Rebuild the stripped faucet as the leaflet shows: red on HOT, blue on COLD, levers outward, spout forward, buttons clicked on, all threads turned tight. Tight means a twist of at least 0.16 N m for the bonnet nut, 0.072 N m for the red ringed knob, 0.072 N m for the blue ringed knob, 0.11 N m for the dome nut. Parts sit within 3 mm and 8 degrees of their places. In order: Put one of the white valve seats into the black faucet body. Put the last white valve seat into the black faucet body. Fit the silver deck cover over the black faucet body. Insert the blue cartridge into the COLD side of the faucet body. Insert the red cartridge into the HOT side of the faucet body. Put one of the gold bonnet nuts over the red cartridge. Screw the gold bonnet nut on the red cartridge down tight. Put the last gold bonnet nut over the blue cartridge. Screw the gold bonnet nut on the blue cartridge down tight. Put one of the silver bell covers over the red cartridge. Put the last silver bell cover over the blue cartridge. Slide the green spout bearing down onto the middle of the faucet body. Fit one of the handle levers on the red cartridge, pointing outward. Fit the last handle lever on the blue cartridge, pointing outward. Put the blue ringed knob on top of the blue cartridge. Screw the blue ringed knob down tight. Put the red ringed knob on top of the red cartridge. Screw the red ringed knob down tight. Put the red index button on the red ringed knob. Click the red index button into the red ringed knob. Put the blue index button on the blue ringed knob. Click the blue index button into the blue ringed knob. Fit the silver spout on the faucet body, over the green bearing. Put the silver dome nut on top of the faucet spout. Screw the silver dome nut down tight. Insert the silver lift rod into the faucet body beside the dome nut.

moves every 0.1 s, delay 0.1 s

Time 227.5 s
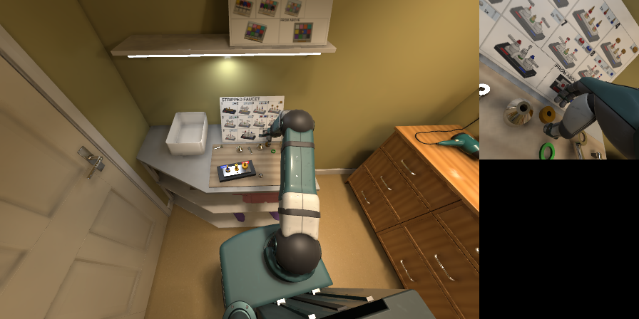C552 R551694438501600500510500599048t515515624i524578625m506578625e545582344 E488552

R500516500
R500509500
R500503500
hold
hold
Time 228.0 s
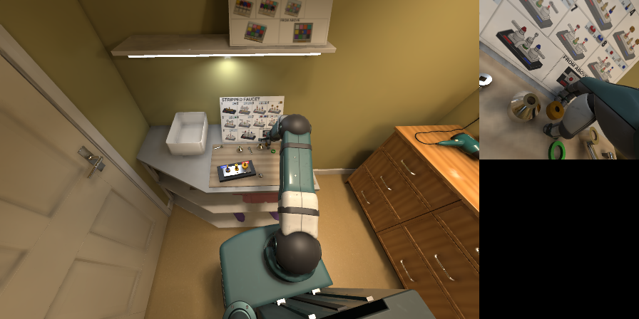C552 R551700439501600500510500599048t515515624i524578625m506578625e545587346 E488552

Rm501501500
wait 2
Rt500505500i500495500m500496500
hold
Ri500495500m500495500
Rt500505500i500499500m500495500
Rt500505500m500495500
Rt500501500m500495500
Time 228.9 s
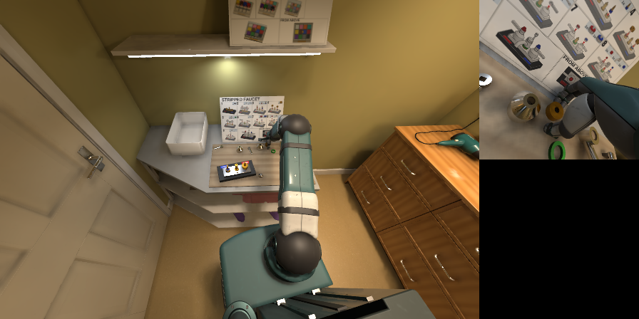C552 R551700439500600500510500599043t515517624i524575626m507573625e545587346 E488552

Rm500495500
Rt500499500m500495500
Rm500495500
Rm500495500
Rm500495500
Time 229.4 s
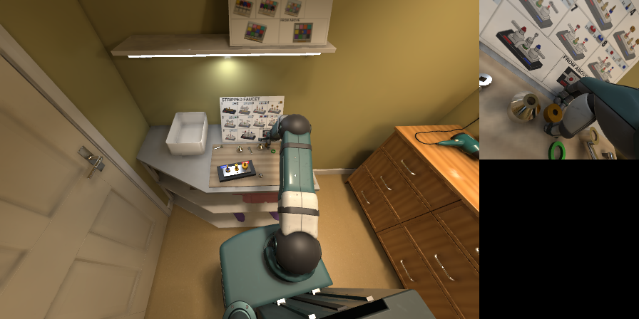C552 R551700439500600500510500599039t515517624i524575625m507565625e545587346 E488552

Rm500495500
Rm500495500
Rt500502500m500499500
Rt500506499i500497499m500499499
Rt501510498i500496499m499498498
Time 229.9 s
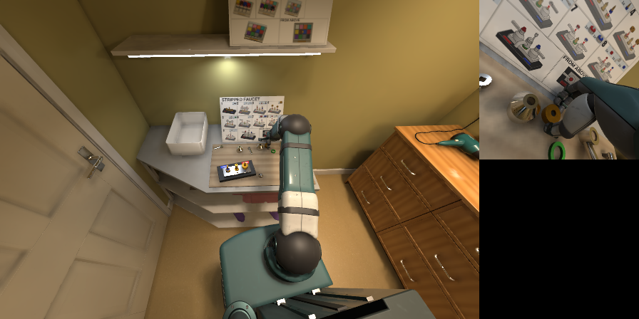C552 R551700439500600500510500599036t515517624i524575625m507559625e545587346 E488552

Rt500509499
Rt500506500m500499500
R500497498t500502500
R500488499
R495476498500499500500t500504499i500496500m500497499
